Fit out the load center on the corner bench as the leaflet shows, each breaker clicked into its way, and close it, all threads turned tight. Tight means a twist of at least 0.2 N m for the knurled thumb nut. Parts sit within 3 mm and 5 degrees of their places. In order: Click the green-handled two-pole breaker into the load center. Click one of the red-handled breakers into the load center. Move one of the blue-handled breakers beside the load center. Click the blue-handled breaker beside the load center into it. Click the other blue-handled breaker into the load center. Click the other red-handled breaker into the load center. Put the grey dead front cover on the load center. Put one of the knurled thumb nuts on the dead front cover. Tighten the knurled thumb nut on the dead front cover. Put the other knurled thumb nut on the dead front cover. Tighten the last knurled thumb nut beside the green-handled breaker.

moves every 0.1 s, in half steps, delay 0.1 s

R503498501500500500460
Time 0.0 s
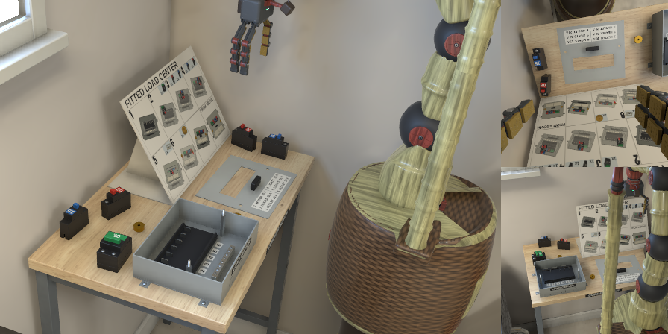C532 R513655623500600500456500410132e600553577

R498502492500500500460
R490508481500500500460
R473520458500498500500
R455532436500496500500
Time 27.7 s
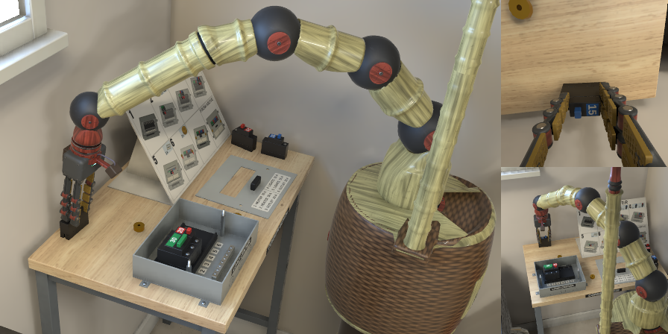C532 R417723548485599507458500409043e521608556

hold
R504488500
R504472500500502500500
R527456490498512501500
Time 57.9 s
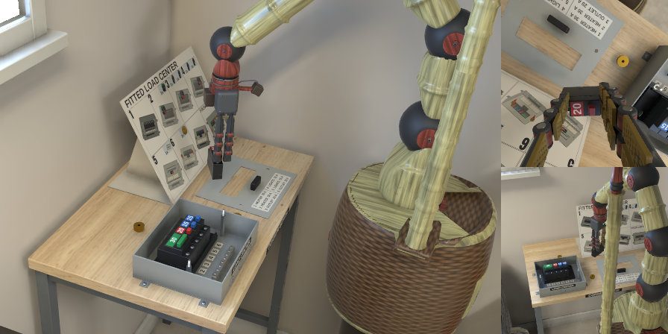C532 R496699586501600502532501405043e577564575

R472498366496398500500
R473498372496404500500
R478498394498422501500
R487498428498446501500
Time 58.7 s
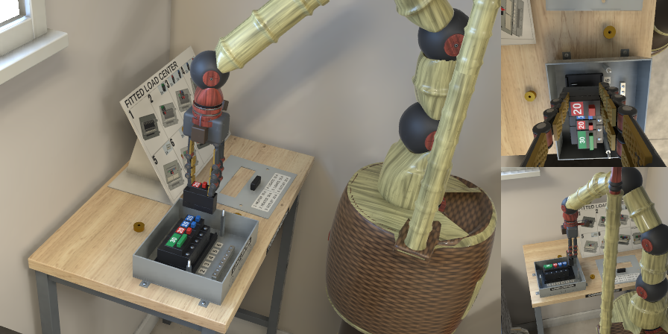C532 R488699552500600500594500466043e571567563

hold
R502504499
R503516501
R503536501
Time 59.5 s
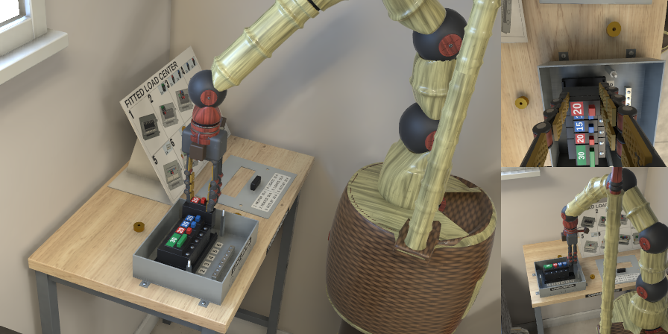C532 R488712551501600500594499467043e565571562

R504528500
R504520500
R503514501
R504516500
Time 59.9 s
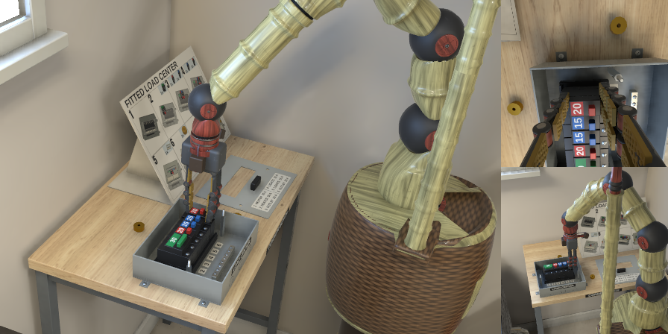C532 R488718551500600500594500467043e561574561

R504518500
R507526501
R507532501
R507534501
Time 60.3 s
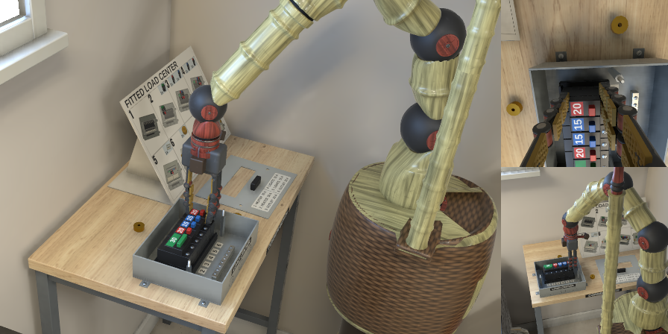C532 R488719551499600500594501467043e559575561

R507534501
R507524501
R507506501
R506496499
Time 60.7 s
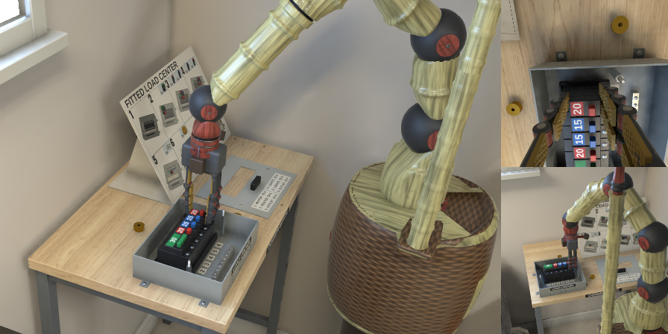C532 R488719551499600499594500467043e559575561

hold
hold
hold
R505494502500500500500
hold
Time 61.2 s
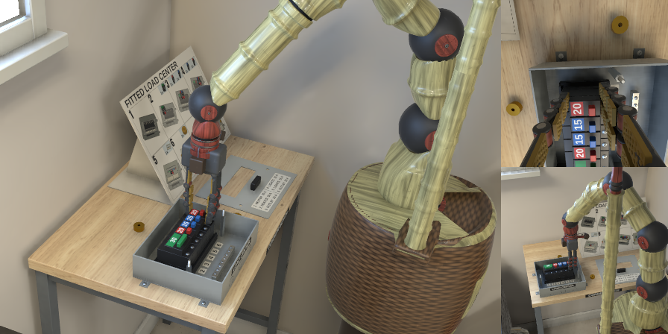C532 R488719551499600500594500467043e560574561

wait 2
R504494500500500500512
R504496500
R504496500502500499500
hold
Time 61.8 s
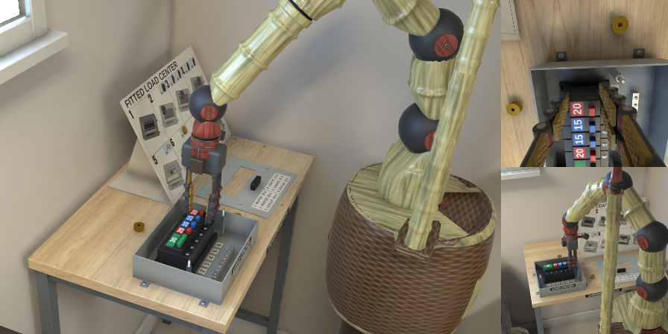C532 R488719551499600500594500467043e560574561

hold
hold
hold
hold
R503490501
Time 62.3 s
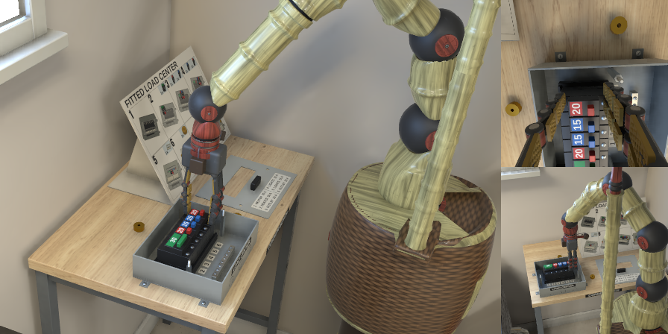C532 R488719551500600500594500467055e560574561

R503476501
R504452503
R506422508500502500500
R519408526
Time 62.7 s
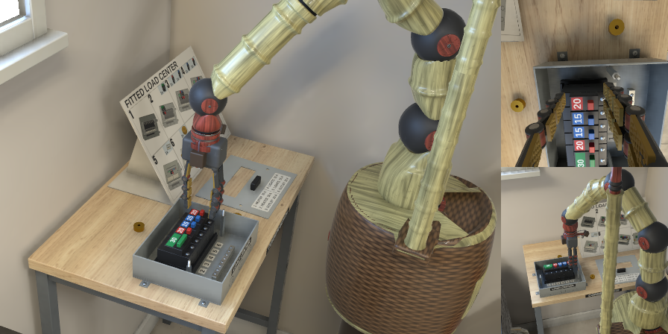C532 R488712551500600500594500467055e563572561

R540424563500504500500
R559458593
R569500608499504498500
R571530612
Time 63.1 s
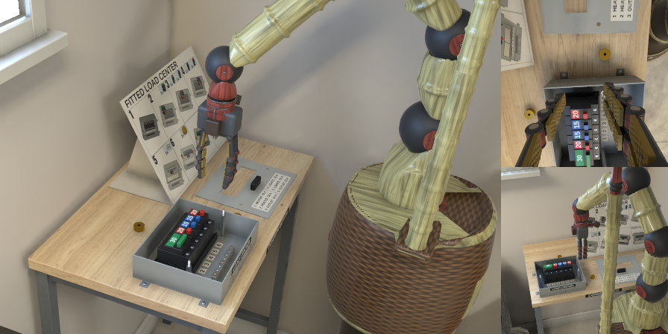C532 R497700565499600500594501465055e576565567

R571546612
R570546610502502499500
R572546609
R571544607503504501500
